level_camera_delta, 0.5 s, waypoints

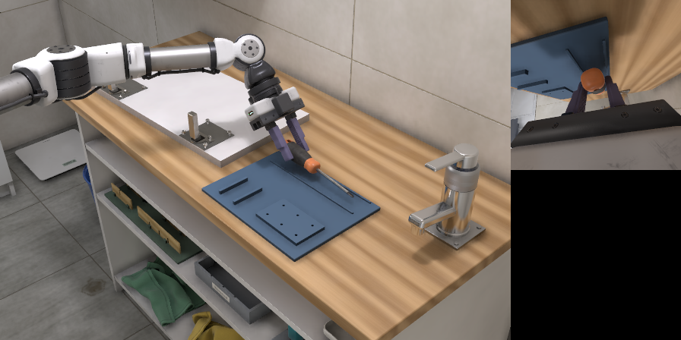R 55 729 1113, 41 76 -51, 78 0 63, 33. Camera 778, -2 57 82, 100 4 0

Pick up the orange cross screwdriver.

R423426490528500523497
